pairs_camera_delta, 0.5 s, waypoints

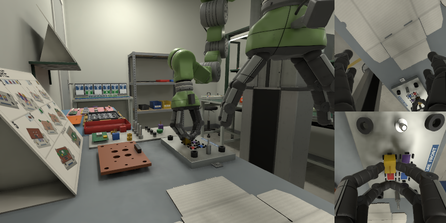R 71 82 606, 9 100 -3, 93 -7 37, 15, tips 19 -16 146, 18 16 147, -18 5 143, -18 -6 143. L 164 9 277, 1 99 16, -98 -2 19, 126, tips 18 74 147, 18 -74 147, -18 -74 147, -18 74 147. Base. Camera 228, -1 -99 -16

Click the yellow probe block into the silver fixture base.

R: position x=+0 y=-17 z=-3 rotation rx=+0.3 ry=-0.1 rz=+0.4 grip=+15 thumb thumb_x=+0 thumb_y=-9 thumb_z=+0 index index_x=+0 index_y=+9 index_z=+0 middle middle_x=+0 middle_y=+13 middle_z=+2 ring ring_x=+0 ring_y=-12 ring_z=+2 | L: position x=+0 y=+0 z=+0
